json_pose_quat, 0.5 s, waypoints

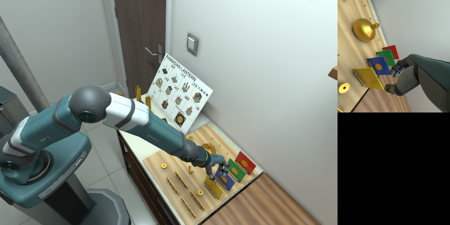R 641 375 149, 47 -19 -86, 38 92 0, 31, tips 14 24 124, 24 69 125, 6 70 125. Base. Camera 639 -70 943, -33 60 -73, 86 51 3
{"arm": {"position": [0.641, 0.375, 0.149], "rotation": [0.256, 0.189, 0.947, -0.049], "gripper": 0.031, "thumb": [0.014, 0.024, 0.124], "index": [0.024, 0.069, 0.125], "middle": [0.006, 0.070, 0.125]}, "base": [0.000, 0.000, 0.000]}

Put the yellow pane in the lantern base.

{"arm": {"position": [0.647, 0.363, 0.094], "rotation": [0.255, 0.197, 0.945, -0.051], "gripper": 0.017, "thumb": [0.015, 0.031, 0.124], "index": [0.024, 0.064, 0.125], "middle": [0.006, 0.062, 0.125]}}
